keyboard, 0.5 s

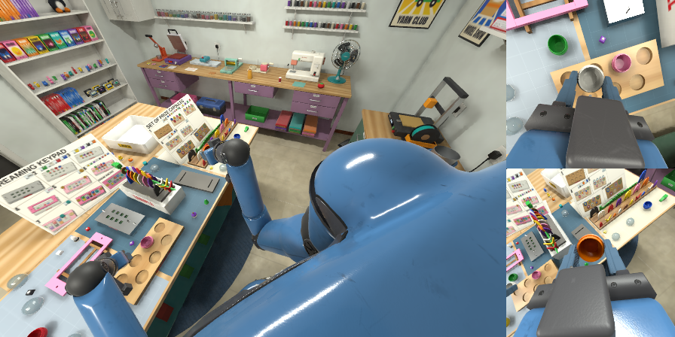R -163 442 471, -52 58 62, 77 0 64, 49. L -488 694 150, -33 88 34, 72 1 69, 48. Base. Head -40 49. Camera 1630, 0 75 66, 100 0 0

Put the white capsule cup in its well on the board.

R> x2 L> d69 f12 w30 e12 x1
